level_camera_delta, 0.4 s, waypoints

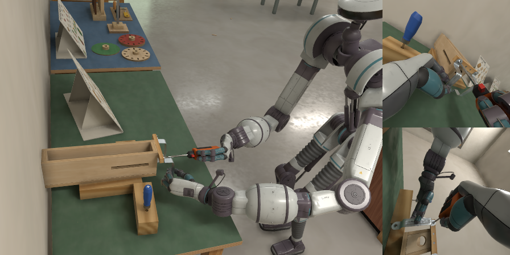R 148 918 1057, -96 5 -28, 23 -49 -84, 35, tips 21 32 153, 30 88 155, 6 88 154. L 54 993 1019, -32 29 90, 94 1 33, 1, tips 22 -46 153, 30 -68 155, 6 -68 154. Base. Camera 1888, 8 60 80, 99 -13 0

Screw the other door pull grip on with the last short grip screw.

R494502500500500500486t503538486i500473492m500487496 L500500500501501500499t505476491i499516494m501509495 B500500500
